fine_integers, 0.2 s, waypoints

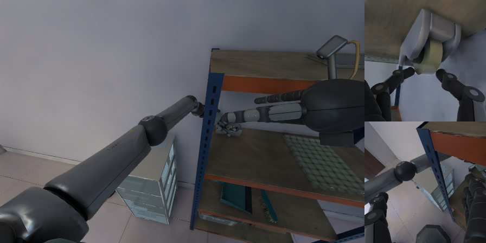R 394 -67 567, 42 76 -50, 76 -60 -27, 126, tips 0 -75 145, 23 74 147, 0 74 147, -23 74 147. L 814 -95 223, 36 -76 -54, 90 43 0, 36, tips 0 28 144, 23 -102 129, 0 -26 146, -23 -102 129. Camera 140 19 720, 77 19 -61, 24 -97 0
39396,-6699,56722,-21173,-8289,-10175,12610,0,-7529,14510,2303,7361,14675,0,7361,14675,-2303,7361,14675,81367,-9451,22331,11873,18700,-6417,3588,0,2767,14445,2303,-10230,12933,0,-2591,14629,-2303,-10241,12924

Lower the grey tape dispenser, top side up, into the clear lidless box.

39394,-6717,56719,-21177,-8294,-10179,12610,0,-7528,14510,2303,7360,14675,0,7360,14675,-2303,7360,14675,81164,-9347,22183,11870,18708,-6414,2894,0,2367,14445,2303,-10228,12934,0,-2191,14629,-2303,-10231,12932
